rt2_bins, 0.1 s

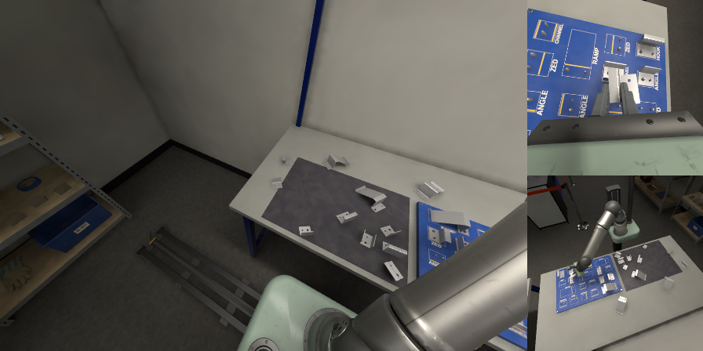R 436 -540 106, -9 -66 -75, -96 -14 25, 16. Base. Camera 0 187 660, 56 30 -77, 47 -88 0

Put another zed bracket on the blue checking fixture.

0 129 106 126 125 118 121 230 128 128 128
